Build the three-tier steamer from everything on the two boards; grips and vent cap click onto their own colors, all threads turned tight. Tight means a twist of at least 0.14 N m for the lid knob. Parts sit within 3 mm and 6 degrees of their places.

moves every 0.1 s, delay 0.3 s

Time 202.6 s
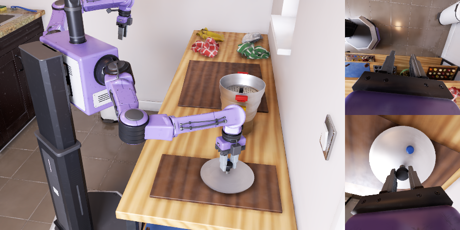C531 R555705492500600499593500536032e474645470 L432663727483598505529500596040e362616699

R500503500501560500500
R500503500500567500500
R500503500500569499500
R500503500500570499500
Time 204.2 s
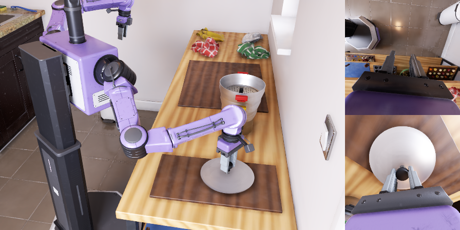C531 R555705492500600500422500437032e474664476 L432663728483598505529500596040e362616699

R500503500500569500500
R500502500500569500500e502514510
R501502500500570500500e501507505
R501502500500570500500e500502502
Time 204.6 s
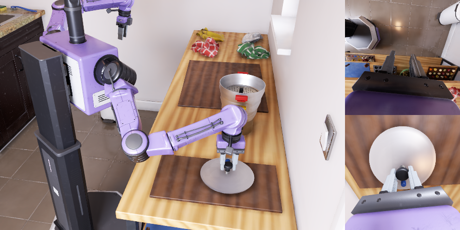C531 R555705492500600500401500514032e475671479 L432663728483598505529500596040e362616699

R500501500500569500500e500500500
R500501500500563500500e500500500
R500501500500553500500
R500501500500535500500
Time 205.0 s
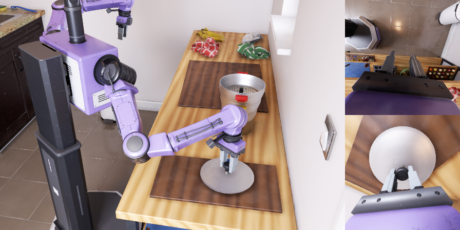C531 R555705492500600500451500587032e475674482 L432663727483598505529500596040e362616699

R500501501500518500500
hold
hold
hold
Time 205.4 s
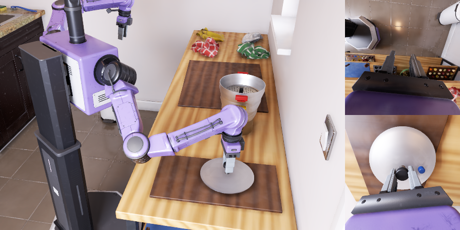C531 R555705492500600500496500600032e475675482 L432663727483598505529500596040e362616699

R500501500500500500511
hold
hold
hold
